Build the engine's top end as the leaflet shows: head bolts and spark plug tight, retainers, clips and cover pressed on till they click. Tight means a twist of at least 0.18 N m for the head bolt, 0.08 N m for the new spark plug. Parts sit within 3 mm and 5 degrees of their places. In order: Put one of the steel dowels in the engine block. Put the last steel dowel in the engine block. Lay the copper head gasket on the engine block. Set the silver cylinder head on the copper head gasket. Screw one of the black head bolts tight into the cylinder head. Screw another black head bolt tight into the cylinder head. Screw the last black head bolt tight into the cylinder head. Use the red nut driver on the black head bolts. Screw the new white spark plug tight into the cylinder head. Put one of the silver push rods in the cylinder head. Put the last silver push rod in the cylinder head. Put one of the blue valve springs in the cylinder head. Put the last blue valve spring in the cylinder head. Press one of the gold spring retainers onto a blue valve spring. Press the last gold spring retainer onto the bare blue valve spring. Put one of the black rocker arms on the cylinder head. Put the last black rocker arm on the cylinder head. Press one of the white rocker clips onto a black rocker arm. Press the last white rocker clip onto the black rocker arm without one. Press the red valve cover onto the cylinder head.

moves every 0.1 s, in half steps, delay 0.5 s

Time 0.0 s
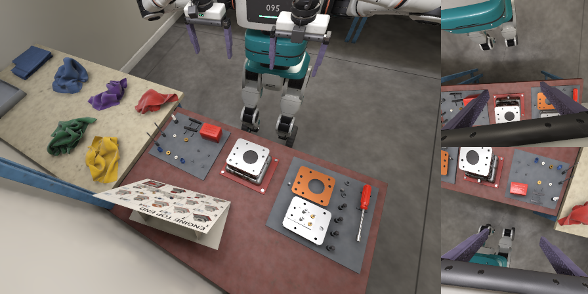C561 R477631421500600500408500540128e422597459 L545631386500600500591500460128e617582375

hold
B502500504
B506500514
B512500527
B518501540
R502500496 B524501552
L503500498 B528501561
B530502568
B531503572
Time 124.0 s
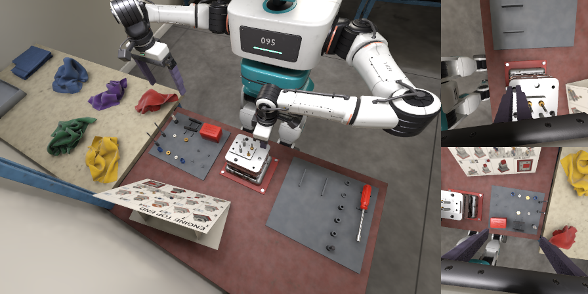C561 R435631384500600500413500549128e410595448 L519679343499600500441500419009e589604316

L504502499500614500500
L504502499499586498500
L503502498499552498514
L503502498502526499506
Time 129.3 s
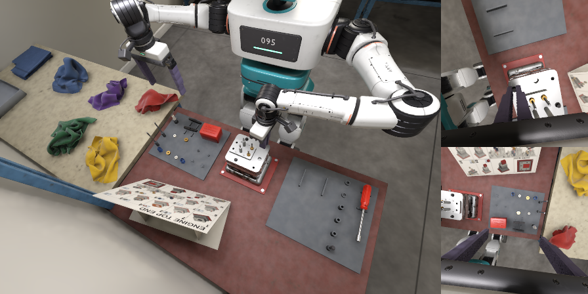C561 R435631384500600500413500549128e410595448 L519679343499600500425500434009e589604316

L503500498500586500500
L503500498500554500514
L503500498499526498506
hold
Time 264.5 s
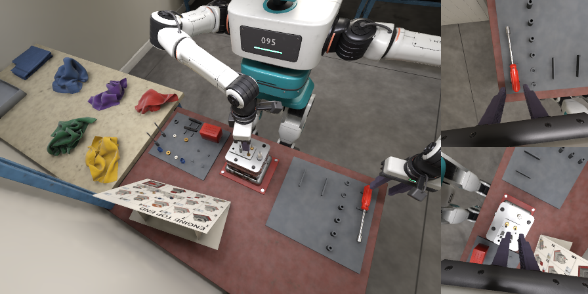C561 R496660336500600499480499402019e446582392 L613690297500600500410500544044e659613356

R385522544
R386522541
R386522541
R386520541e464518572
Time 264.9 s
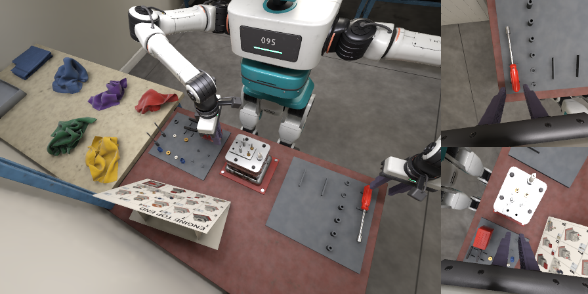C561 R470663345500600500480500402019e429585407 L613690297500600500410500544044e659613356

R384520543
R386520541
R386522541
R386522541
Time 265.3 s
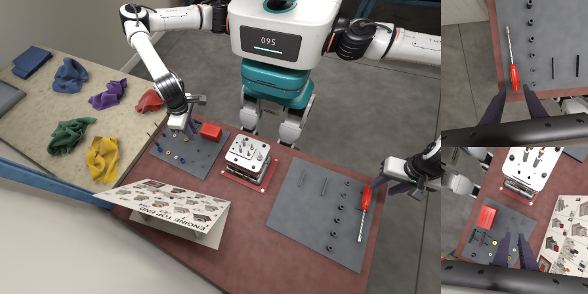C561 R448667353500600500480500402019e419589420 L613690297500600500410500544044e659613356

R386520541
R393520538e493512538
R404520535
R425522527
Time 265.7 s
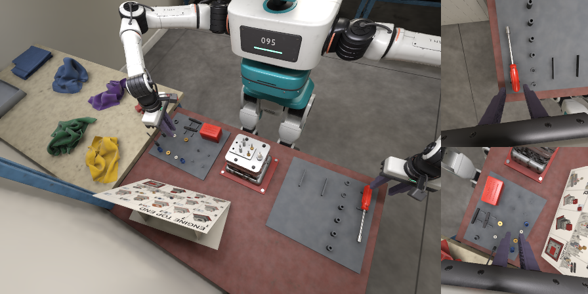C561 R420673364501600500480500402019e411596438 L613690297500600500410500544044e659613356

R451530518
R472528509
R488520504
R497510500
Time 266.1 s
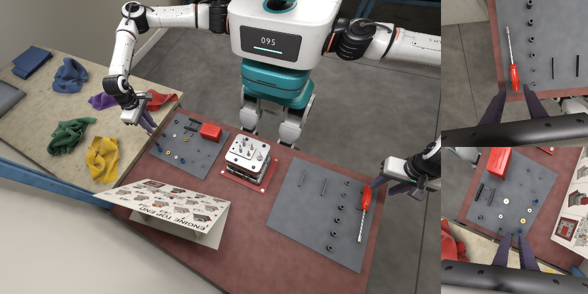C561 R396677373501600500480500402019e409600446 L613690297500600500410500544044e659613356

hold
hold
hold
R499514496
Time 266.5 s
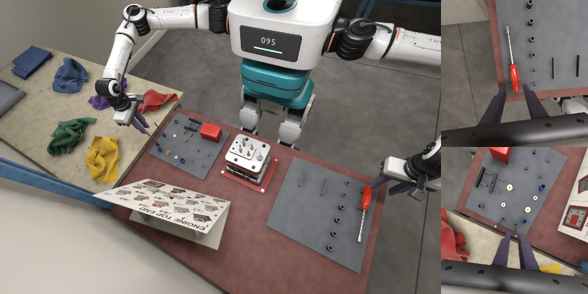C561 R389683376500600500480501402019e408602447 L613690297500600500410500544044e659613356

R498528494
R499532496
R500528497
R500522500
R500514500500500500480
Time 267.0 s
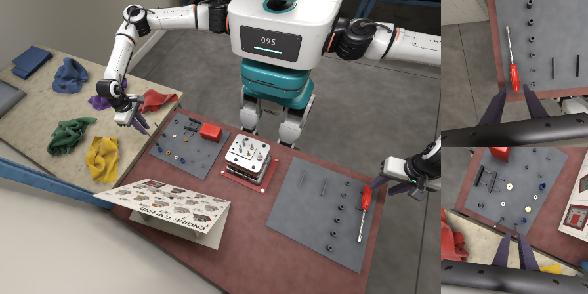C561 R389683376500600500480500402019e408603446 L613690297500600500410500544044e659613356

hold
R500502500
hold
hold
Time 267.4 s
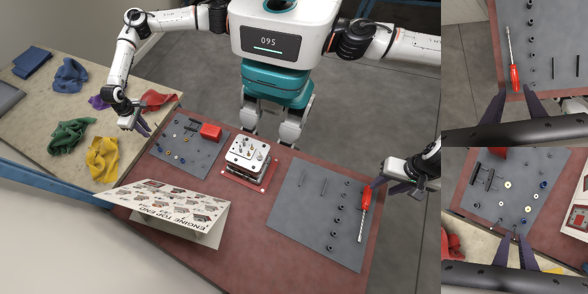C561 R389690375500600501480501402019e408605445 L613690297500600500410500544044e659613356

hold
R500498500
R500486500
R500470500
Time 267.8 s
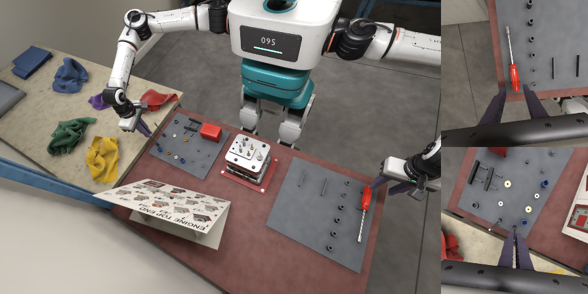C561 R388691375500600501480501402005e408605444 L613690297500600500410500544044e659613356

R500452500
R506436498
R534426492
R565424483500500500500e507464502
R590434477
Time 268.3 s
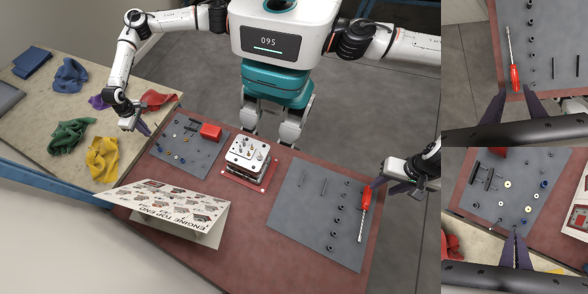C561 R388688375500600501480500402005e408604445 L613690297500600500410500544044e659613356

R605448473
R609456472
R609458472
R611458471e517464459
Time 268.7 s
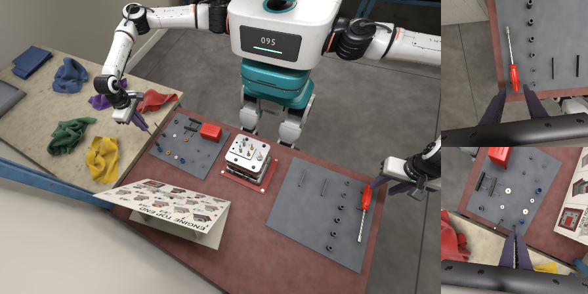C561 R396673373500600500480500402005e409599447 L613690297500600500410500544044e659613356

R611456471
R609456472
R609456472
R609456472
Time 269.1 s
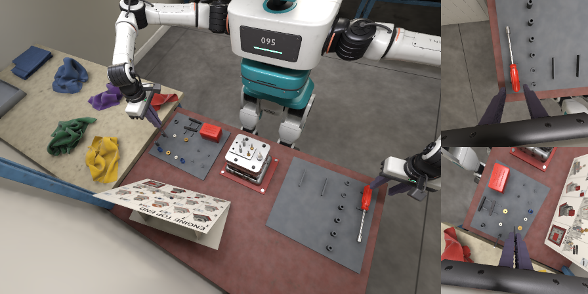C561 R419662367499600500480500402005e411593441 L613690297500600500410500544044e659613356

R611456471e544458442
R611456471
R609456472
R608456471
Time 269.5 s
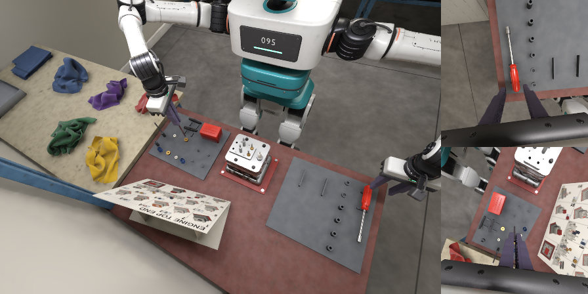C561 R444652360499600500480500402005e417584430 L613690297500600500410500544044e659613356

R608460471
R605474473
R591494478
R555532486
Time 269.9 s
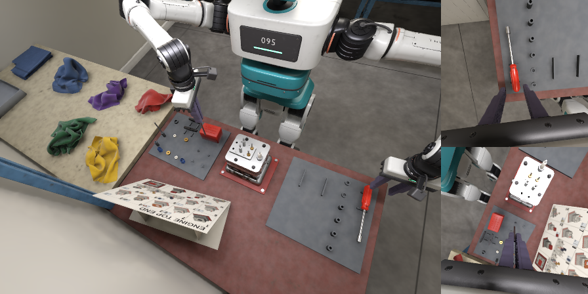C561 R468643354499600500480500402005e428575417 L613690297500600500410500544044e659613356

R516564495
R497562500
R497540500
R500518500
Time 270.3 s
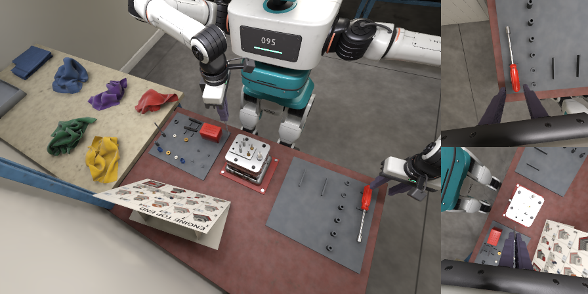C561 R491637348499600501480500402005e442570404 L613690297500600500410500544044e659613356

R500506500
hold
hold
hold
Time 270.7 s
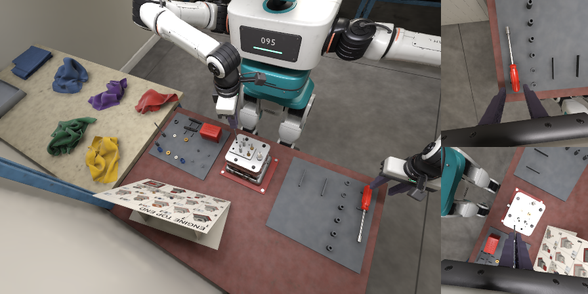C561 R493649347500600500480500402005e441574401 L613690297500600500410500544044e659613356

R500502500
R498506501
R498508501
R500508500
R500510500
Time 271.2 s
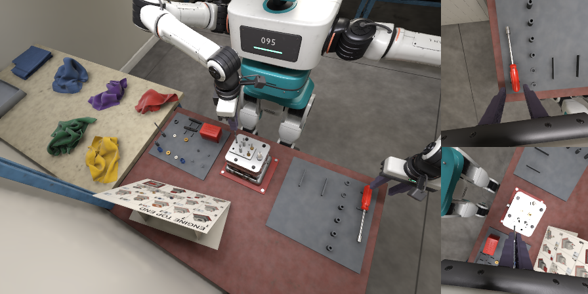C561 R493649347500600500480500402005e441575401 L613690297500600500410500544044e659613356

R500510500
hold
hold
hold
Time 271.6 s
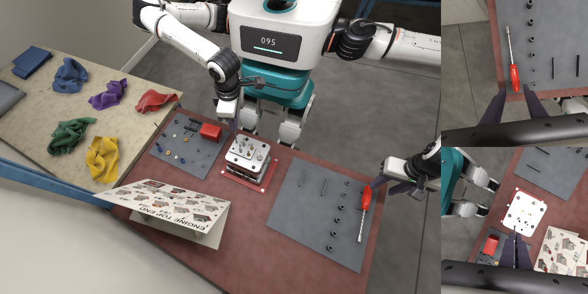C561 R492651347500600500480500402005e441575401 L613690297500600500410500544044e659613356

R500518500
R500540500
R500554500
R500558500
R500560500e499518488
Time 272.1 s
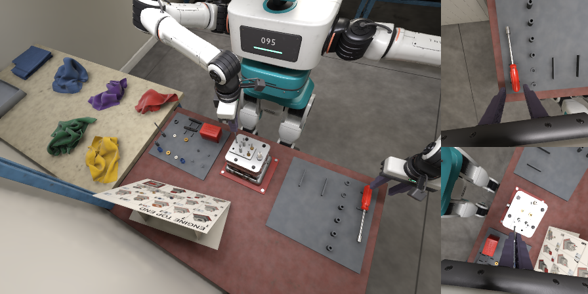C561 R493652347500600500480500402005e441576401 L613690297500600500410500544044e659613356

R500558500
R500544500
R500528500
R500512500
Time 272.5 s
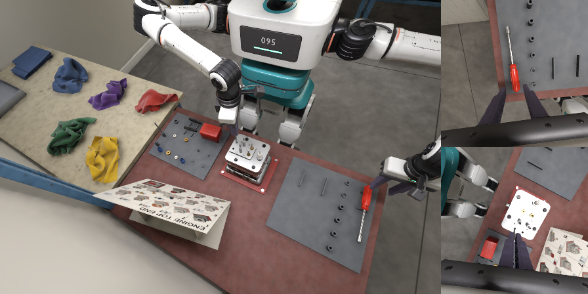C561 R492661347500600500480500402005e440580398 L613690297500600500410500544044e659613356

hold
R500500500
hold
R500500500500500500514
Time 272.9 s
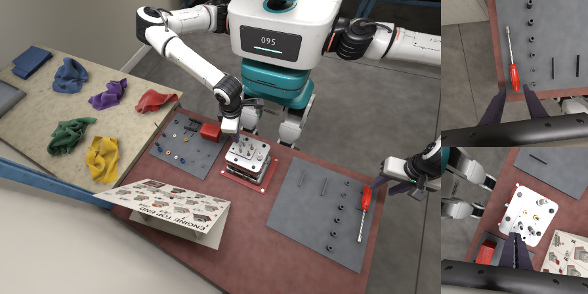C561 R492672347500600500480500402005e440584396 L613690297500600500410500544044e659613356

R500500500500500500510
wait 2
R500498500
R500486500
R500470500
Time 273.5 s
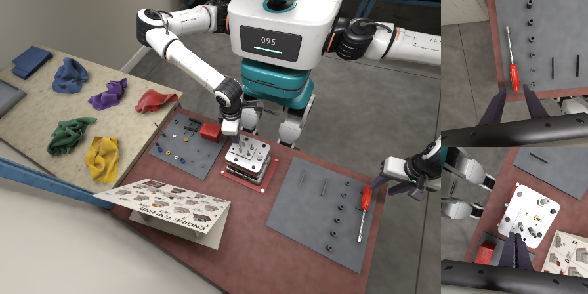C561 R492673347500600500480500402010e440584396 L613690297500600500410500544044e659613356

R500452500
R494440502500500500505
R459448516
R424468532
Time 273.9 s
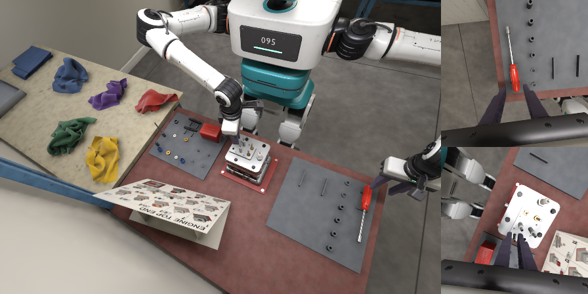C561 R493672347500600500480500402015e440583396 L613690297500600500410500544044e659613356

R401494542
R392516547
R389524546
R389526546
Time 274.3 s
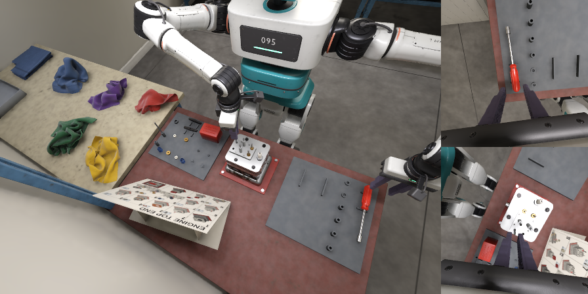C561 R489661348500600500480500402015e437579401 L613690297500600500410500544044e659613356

R391524548e453526583
R391524548e461526585
R389524546e467530583
R389524546
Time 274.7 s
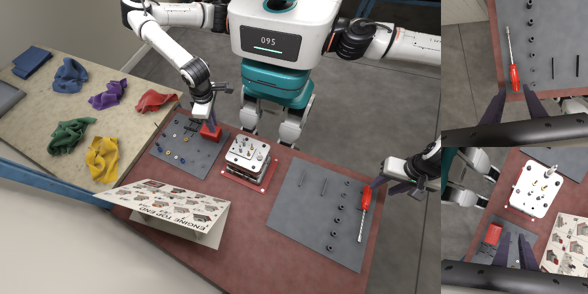C561 R466662358500600500480500402020e422582419 L613690297500600500410500544044e659613356

R389524546
R389526546
R389526546
R391524545
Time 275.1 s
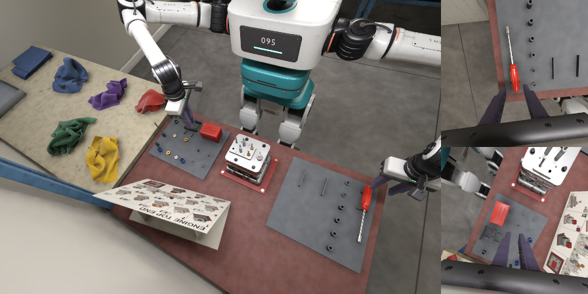C561 R442668369501600500480500402020e413589438 L613690297500600500410500544044e659613356

R401522542e499520541
R417522536e500512530
R440526523
R464532515
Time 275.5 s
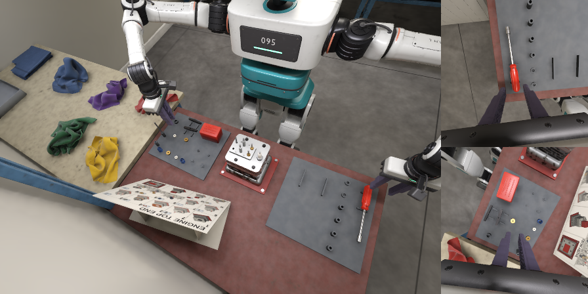C561 R417673379501600500480500402020e409597454 L613690297500600500410500544044e659613356

R482526506e498518504
R496516501e498514501
Re499508498
hold
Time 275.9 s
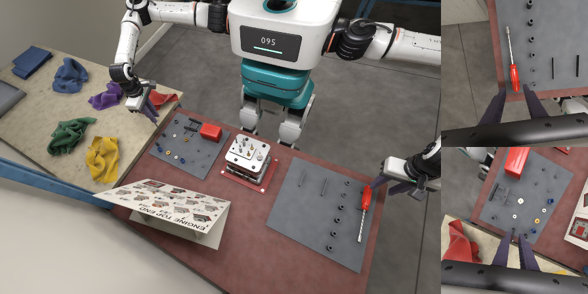C561 R399679388501600500480500402020e409601461 L613690297500600500410500544044e659613356

hold
hold
R494514499
R490530497
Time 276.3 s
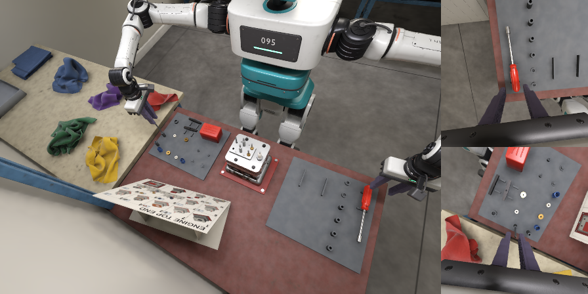C561 R397683388500600500480500402020e409604462 L613690297500600500410500544044e659613356

R493534498
R499530498
R500522500
R500514500500500500480
hold
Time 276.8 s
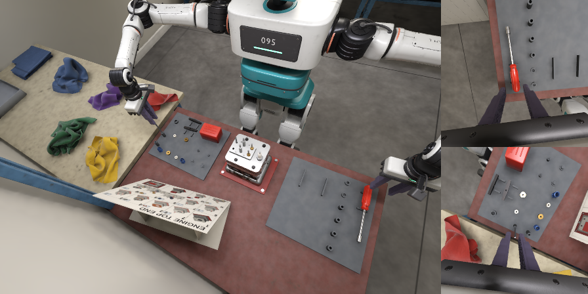C561 R396684388500600500480500402020e409605461 L613690297500600500410500544044e659613356

R500502500
hold
hold
hold
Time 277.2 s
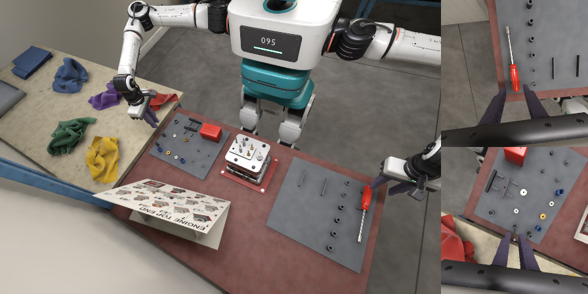C561 R396691388500600500480500402020e408606460 L613690297500600500410500544044e659613356

R500498500
R500486500
R500470500
R500452500
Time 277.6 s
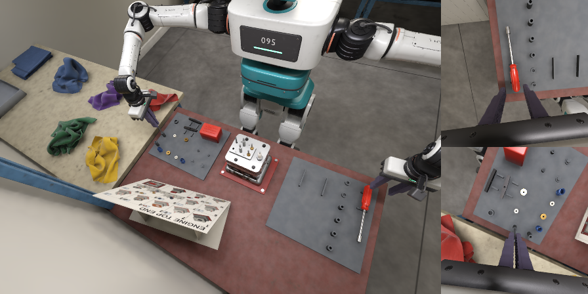C561 R396691388500600500480500402005e408606460 L613690297500600500410500544044e659613356

R505438496
R529426485
R558424471e503468480
R581436458e503462465
R593450454e505462454
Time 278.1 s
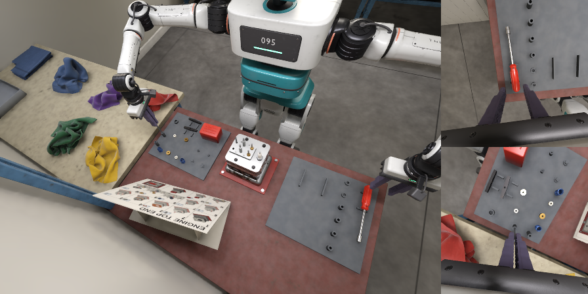C561 R396687388500600500480500402005e409605461 L613690297500600500410500544044e659613356

R598456451
R598456451
R598456451
R598456451
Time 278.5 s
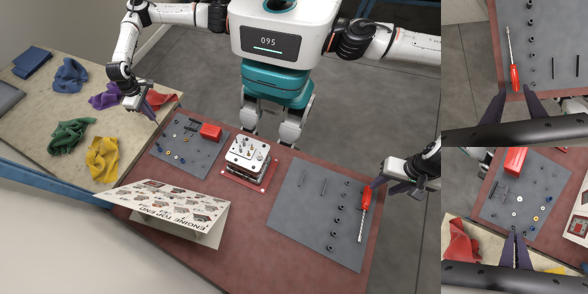C561 R404671383499600500480500402005e409599457 L613690297500600500410500544044e659613356

R600456449
R600456449e534456429
R599456452e540456430
R598456451e545460431
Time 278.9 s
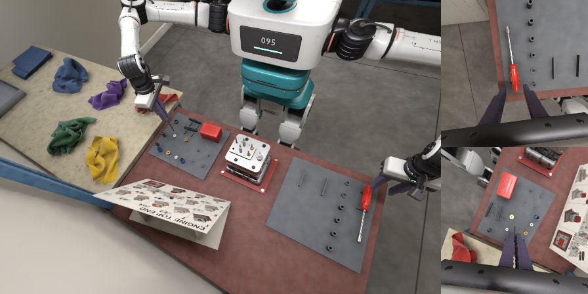C561 R426661373499600501480500402005e411591444 L613690297500600500410500544044e659613356

R598456451
R598456451
R598456451
R598460451
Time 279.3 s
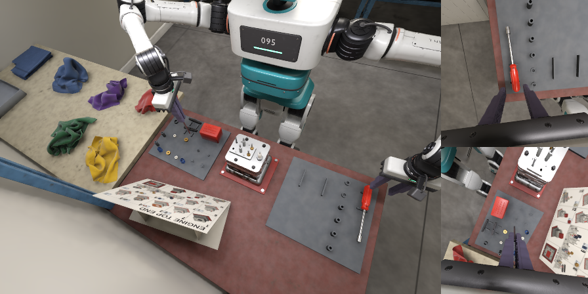C561 R448651361499600501480501402005e419582428 L613690297500600500410500544044e659613356

R592474453
R581494458
R549532475
R517562492
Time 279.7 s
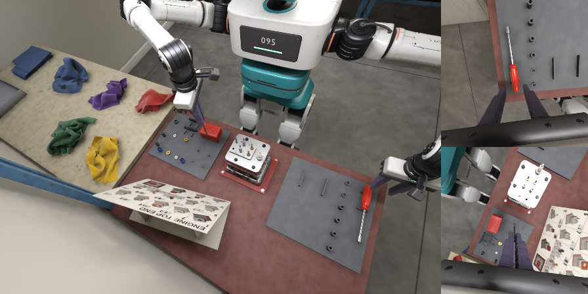C561 R470641350500600501480501402005e432574411 L613690297500600500410500544044e659613356

R498562501
R496542501
R498520501
hold
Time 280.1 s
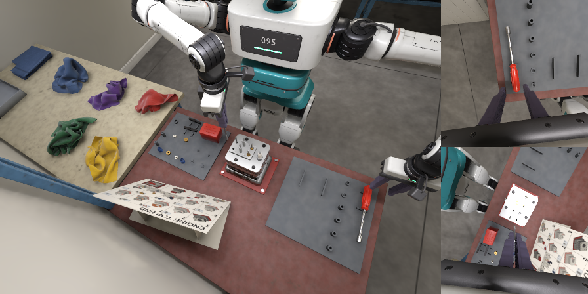C561 R489638341500600501480501402005e444573400 L613690297500600500410500544044e659613356

hold
hold
R499502498
R499506498
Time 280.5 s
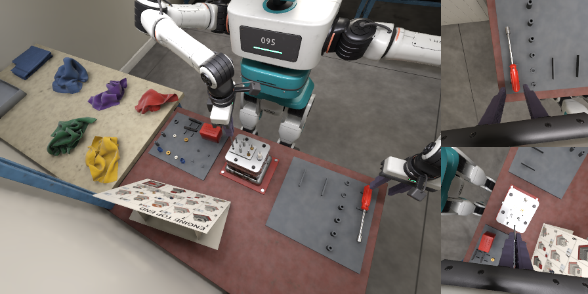C561 R489649341500600500480500402005e442577399 L613690297500600500410500544044e659613356

R499508498
R500508500
R500510500
R500510500
hold
